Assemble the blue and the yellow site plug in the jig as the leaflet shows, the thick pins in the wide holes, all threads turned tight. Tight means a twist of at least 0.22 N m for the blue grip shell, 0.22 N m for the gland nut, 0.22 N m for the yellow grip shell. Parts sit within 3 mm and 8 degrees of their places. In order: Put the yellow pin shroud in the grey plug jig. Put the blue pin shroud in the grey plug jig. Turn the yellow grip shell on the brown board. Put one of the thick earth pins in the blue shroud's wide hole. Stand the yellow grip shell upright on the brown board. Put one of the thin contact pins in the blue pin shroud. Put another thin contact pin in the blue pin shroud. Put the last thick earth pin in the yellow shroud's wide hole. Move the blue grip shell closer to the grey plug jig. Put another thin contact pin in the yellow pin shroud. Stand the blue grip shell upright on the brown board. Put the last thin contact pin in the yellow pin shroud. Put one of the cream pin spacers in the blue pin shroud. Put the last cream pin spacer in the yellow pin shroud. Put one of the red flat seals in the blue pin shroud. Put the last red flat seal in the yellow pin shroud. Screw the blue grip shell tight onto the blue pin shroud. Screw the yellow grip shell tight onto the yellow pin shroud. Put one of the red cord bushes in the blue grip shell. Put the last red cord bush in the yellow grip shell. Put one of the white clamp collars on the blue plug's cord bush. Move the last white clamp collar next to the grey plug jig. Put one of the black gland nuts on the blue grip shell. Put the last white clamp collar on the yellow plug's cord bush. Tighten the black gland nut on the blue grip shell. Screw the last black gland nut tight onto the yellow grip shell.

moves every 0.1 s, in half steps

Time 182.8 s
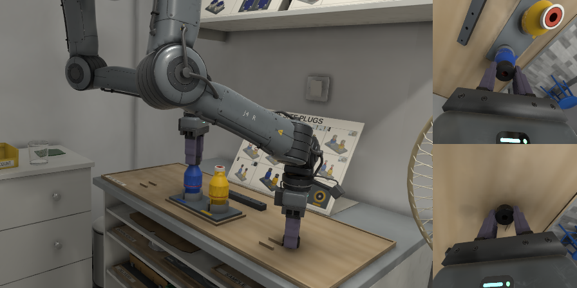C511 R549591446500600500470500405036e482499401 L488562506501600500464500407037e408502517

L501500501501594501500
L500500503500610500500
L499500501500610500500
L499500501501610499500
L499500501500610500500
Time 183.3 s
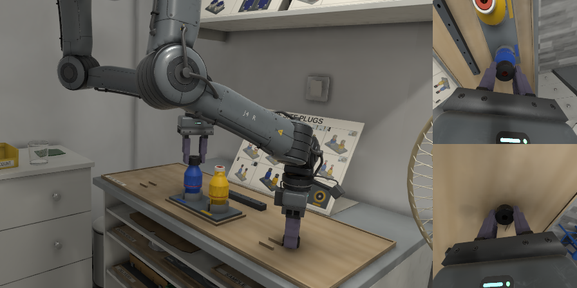C511 R549591446500600500470500405036e482499401 L488562506500600500402500478037e402502516

L500500500500608500500
L500500500500608500500
L500500500500610500500
L499500501500610500500
L499500501500610500500
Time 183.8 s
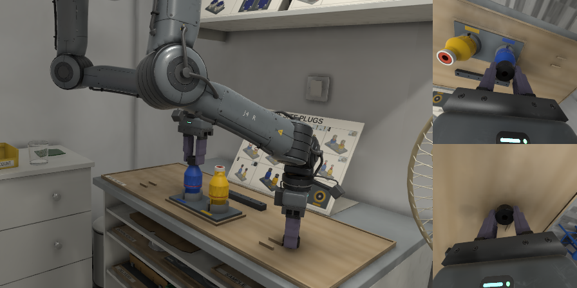C511 R549591446500600500470500405036e482499401 L488562506500600500433500574037e399502515

L500500500500610500500
L500500500500610500500
L500500500500608500500
L500500500500608500500
L500500500500610500500
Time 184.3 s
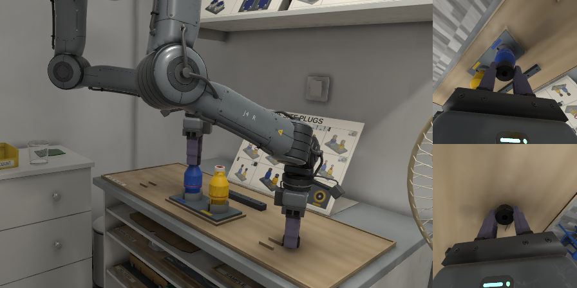C511 R549591446500600500470500405036e482499401 L488562506500600500531500595037e398502513

L499500501500610500500
L499500501500610500500
L500500500500610500500
L500500500500608500500
L500500500500608500500
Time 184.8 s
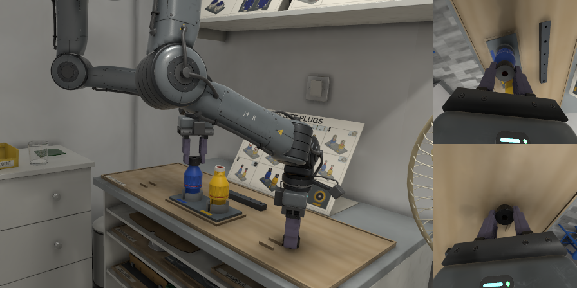C511 R549591446500600500470500405036e482499401 L488562506500600500598500521037e401502511

L500500500500610500500
L499500501500610500500
L499500501500610500500
L500500500500610500500
L501500501500610500500e517500495
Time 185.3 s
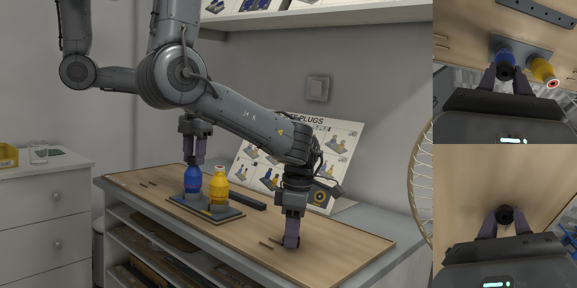C511 R549591446500600500470500405036e482499401 L488562506500600500567500425037e407502509

L499502501500612500500e506502497
L497502500500606500500e500502500
L497502500501566501500
L499502501500524500500
hold
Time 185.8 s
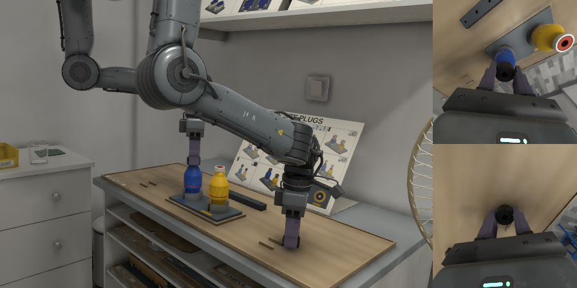C511 R549591446500600500470500405036e482500401 L488562506500600500503500400037e408502508

L499500501500502500500
hold
L499500501500506500500
L499500501500524500500
L499500501500540500500e499500501
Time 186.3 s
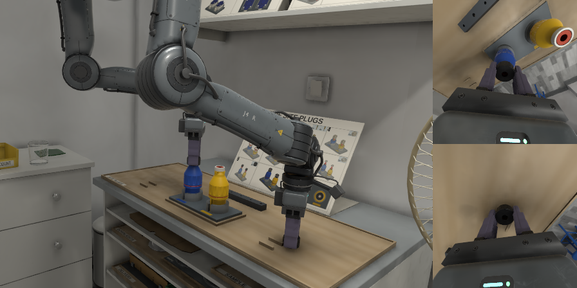C511 R549591446500600500470500405036e482500401 L488562506500600500491500400036e408502508

L499500501501530501500
L499500501501514501500
hold
hold
R499486501500498500500 L499500501500502500512
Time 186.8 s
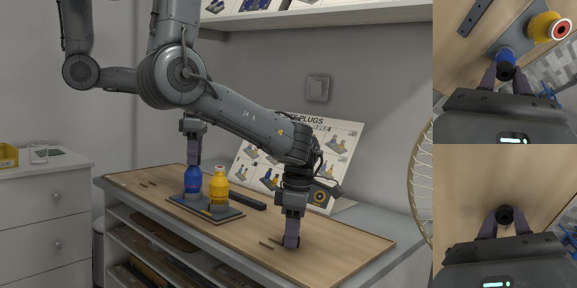C511 R549590446500600500470500405036e482499401 L488562506500600500482500402036e408502508

R494468506500494500500
R479454521499476499500e476498495
R461444538499456496500e478494483
R449442550500440494500e488488467
R441446555500430494500e500488463
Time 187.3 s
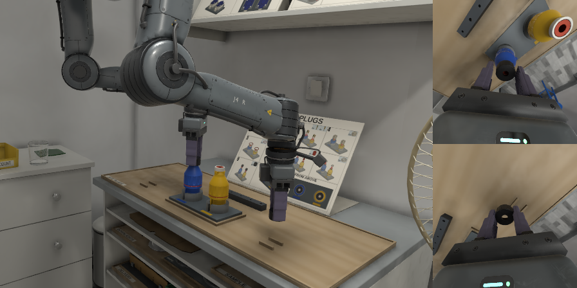C511 R540576455504600500507500400036e478498397 L488562506500600500482500402048e408502508

R439448557501428493500e506490466
R437446562501428493500 L500498500
R436446560503428494500 L500484500
R437446562506428494500 L497470506500492500522e489496460
R437448562506428494500 L481466518500468500500e475494457
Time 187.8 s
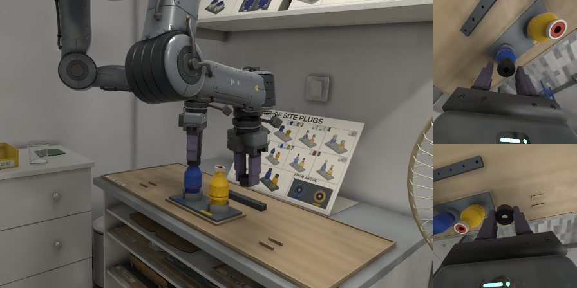C511 R522561471509599508569500428036e482496390 L487558507500600499487499401048e407502503

R436450563506428497500 L466470534500444500500
R437458562506430497500 L458484546500430500500
R441466555506438497500 L454498550501422501500
R459478538504454499500 L456504549501420501500
R471488525503472500500 L456506549501420499500
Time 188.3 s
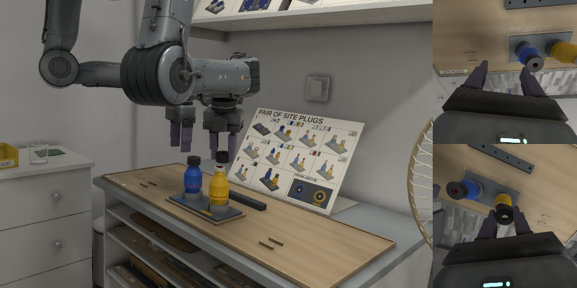C511 R508552485505599517597500475036e478498399 L475555520500600500554500416070e396501497

R487496513501486501500 L456506549501420499500
L456504549500420500500
L456506549500422500500
L456506549500422500500
L457504550501422501500
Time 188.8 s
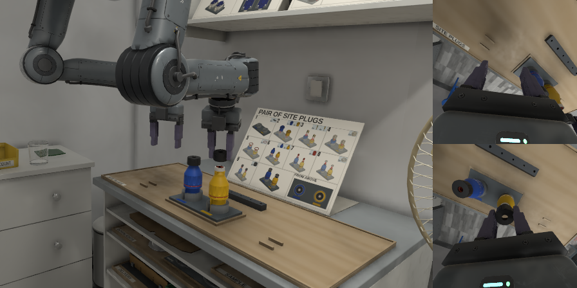C511 R507552486503598517598500479036e475499402 L463557534500600499597500478070e386499496

L458504546501426501500
L467504535500444500500
L480502522500464500500
L490500510500482500500
L497500503
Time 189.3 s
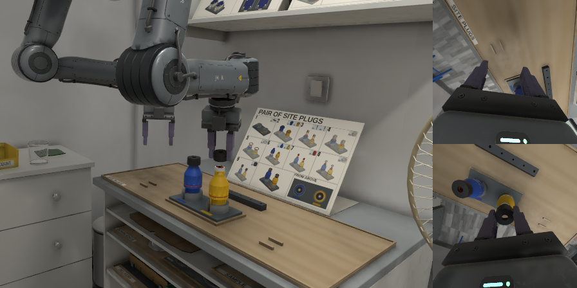C511 R507552486503598517598500479036e475499402 L457557540500600499599500516070e383497493

hold
hold
R499512499
R497522497
R501522496
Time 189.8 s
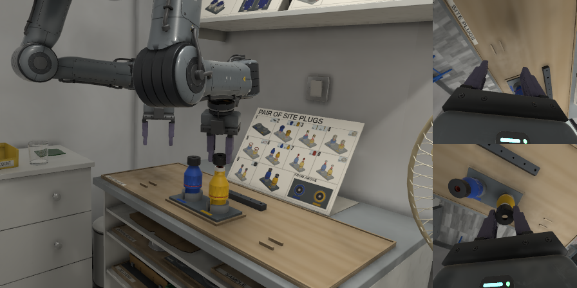C511 R507555485504599517598500479036e483498398 L457557540500600499599500516070e383497493

R500518500
L499500501
R500504503
hold
R501500504
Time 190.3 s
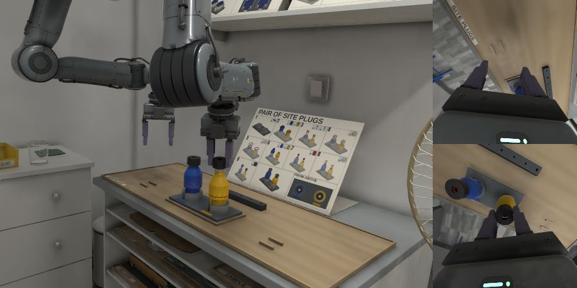C511 R506557486503598517598500479036e489498396 L457557540500600499599500516070e383497493

R501502504497500500500
R503506503490500501500
R501508501480500503500e410514574
R497508500474500505500e401510588
R496508499480500505500
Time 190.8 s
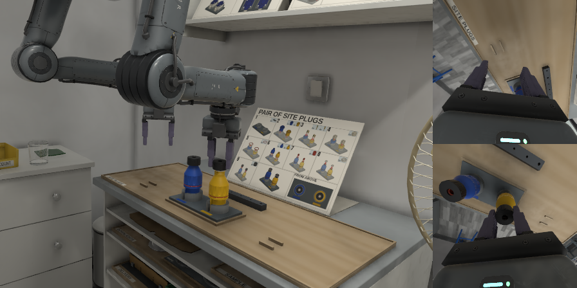C511 R506558487500600503598501479036e473500410 L456557540500600500599500516070e383497493

R501506499490500501500
R503508497496500499500
R500510497
hold
hold
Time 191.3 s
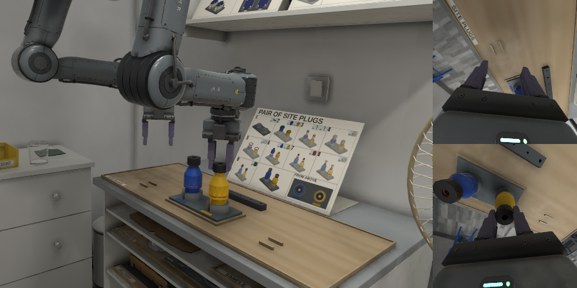C511 R507560486500600500598500479036e473501412 L457557540500600499599500516070e383497493

R500502500
hold
R500502500500508500500
R500502500500548500500
R500502500500590500500
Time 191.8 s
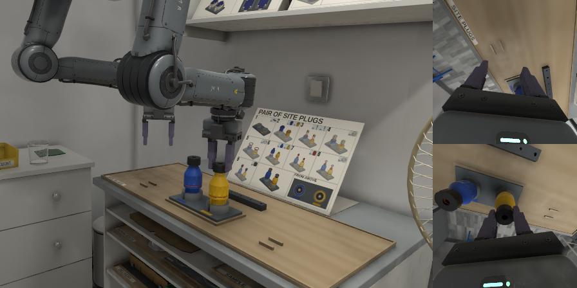C511 R507560486500600500590500456036e473500411 L457557540500600499599500516070e383497493

R500502500500610500500
R500502500500614500500
R500502500500614500500
R500502500500614500500
R499502501500614500500
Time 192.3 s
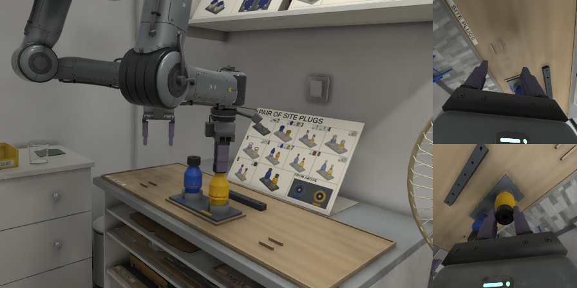C511 R507560486500600500504500400036e475500405 L457557540500600499599500516070e383497493

R500502500500616500500
R499502499500614500500
R497502500500614500500
R499502501500614500500
R499502501500614500500
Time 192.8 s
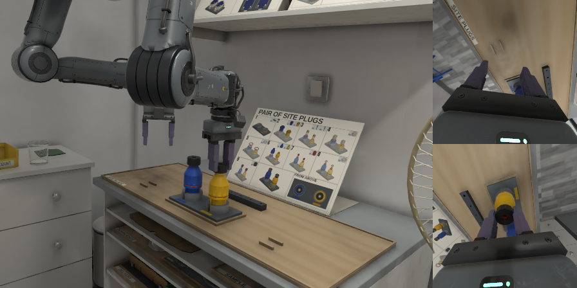C511 R507560486500600500414500449036e479499400 L457557540500600499599500516070e383497493

R499502501500614500500
R500502500501614501500
R499502501500612500500
R499502501500614500500
R500502500501614501500
